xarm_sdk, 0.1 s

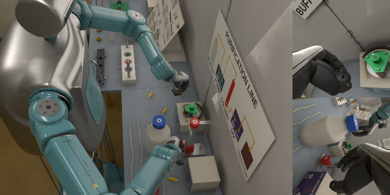R 428 -202 179, 47 -4 -88, 8 100 0, 35, tips 15 22 124, 21 72 125, 4 71 125. L 476 137 154, 0 0 -100, -83 -57 0, 22, tips 15 -27 124, 21 -65 126, 4 -64 125. Base. Camera 252 -710 1146, 6 64 -77, 100 -8 1
right.set_servo_cartesian([427.6, -201.6, 179.2, -179.9, 28.1, 175.2])
right.set_gripper_position(310)
right.move_thumb(15.2, 21.7, 124.1)
right.move_index(21.1, 72.0, 125.1)
right.move_middle(4.2, 71.4, 125.3)
left.set_servo_cartesian([476.2, 136.9, 154.4, -179.9, -0.1, -55.6])
left.set_gripper_position(196)
left.move_thumb(15.4, -27.3, 124.3)
left.move_index(20.8, -64.8, 125.6)
left.move_middle(3.7, -64.2, 124.9)
base.move(0.0, 0.0, 0.0)

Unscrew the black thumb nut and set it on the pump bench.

right.set_servo_cartesian([427.7, -201.8, 179.0, -179.8, 28.1, 175.2])
right.move_thumb(15.3, 21.0, 124.3)
right.move_index(21.0, 71.1, 125.4)
right.move_middle(4.2, 71.6, 125.4)
left.set_servo_cartesian([460.6, 156.2, 124.4, -180.3, 0.2, -64.6])
left.set_gripper_position(68)
left.move_thumb(16.4, -40.3, 120.3)
left.move_index(20.8, -54.8, 122.6)
left.move_middle(4.7, -61.2, 123.9)
